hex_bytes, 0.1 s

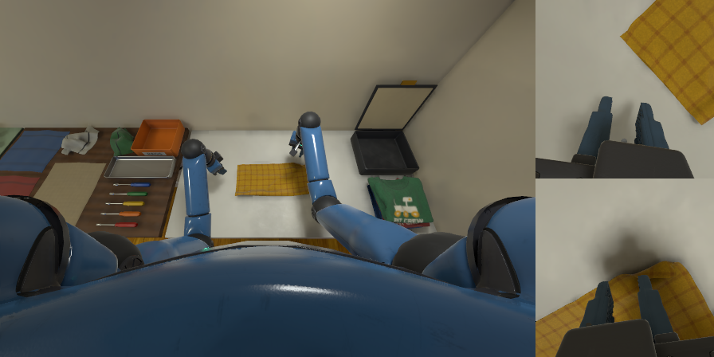R 140 705 500, -5 99 11, 93 8 -35, 29. L -212 705 410, 16 96 23, 61 9 -79, 28. Base. Head 0 63. Camera 796, 0 89 46, 100 0 0

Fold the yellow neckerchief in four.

8037E380580680375AB107CC8157E580A825797AC2800800800800800
